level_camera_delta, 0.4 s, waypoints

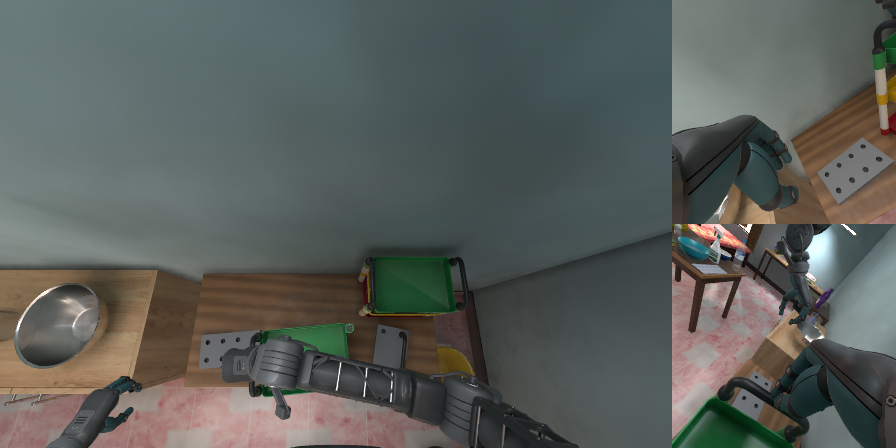R -207 737 -78, -3 100 0, -100 -3 -9, 0, tips 16 43 123, 24 50 126, 5 46 123, -10 40 62. L -499 777 -157, 0 100 0, -1 0 -100, 30, tips 15 -24 124, 24 -70 125, 6 -69 125, -10 -41 66. Base. Head 0 69. Camera 1145, 0 93 36, 100 0 0

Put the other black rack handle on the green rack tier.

R504507499499500498500t500505498i498495498m501500501r500500500 L501500499500500500501t500500500i500500500m500500500r500500500 B500500500 E499500
